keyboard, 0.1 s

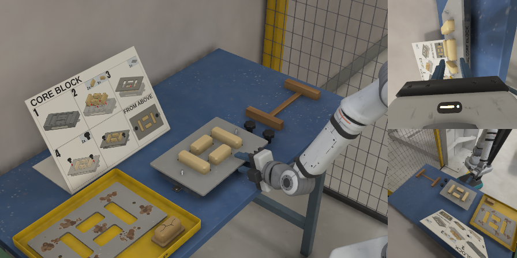R 130 1034 1235, -57 34 75, 25 94 -23, 36. Base. Camera 1124, 0 59 80, 100 1 0

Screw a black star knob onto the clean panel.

> d3 r6 w19 k4 q2 l2 z14
